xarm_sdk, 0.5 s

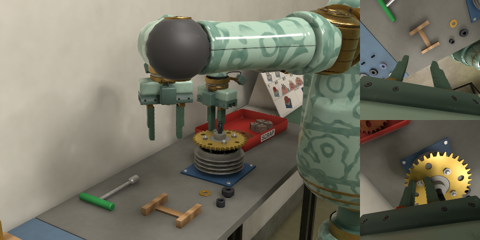R 418 -25 955, 0 0 -100, -98 20 0, 21. L 359 305 1052, 0 1 -100, -71 -70 0, 49. Base. Camera -196 1081 1402, 53 -79 -32, -83 -56 0
right.set_servo_cartesian([417.7, -25.3, 955.0, -179.9, -0.1, -101.3])
right.set_gripper_position(165)
left.set_servo_cartesian([359.4, 305.2, 1051.6, -179.8, 0.3, -45.2])
left.set_gripper_position(381)
base.move(0.0, 0.0, 0.0)

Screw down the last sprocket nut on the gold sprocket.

right.set_servo_cartesian([418.1, -25.2, 954.5, -179.9, -0.2, -96.1])
right.set_gripper_position(72)
left.set_servo_cartesian([359.5, 305.2, 1051.6, -179.8, 0.3, -45.2])
